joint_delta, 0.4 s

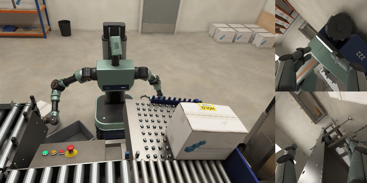R joints -32 58 90 -33 -96 -22, 250 -767 392, -7 -99 7, 58 -10 -81, 126, tips 0 -75 146, 12 74 146, -12 74 146. L joints -46 32 44 -75 105 -50, -158 307 188, -14 -98 -12, 76 -2 -65, 52, tips 0 35 145, 12 -34 147, -12 -34 147. Torso joints 164. Camera 1452 -63 1613, -77 15 -62, 14 99 7

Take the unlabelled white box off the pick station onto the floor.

R485521513522489508500t500501500i500500500m500499499 L478508531516494512501t500500500i500500500m500500500 T477
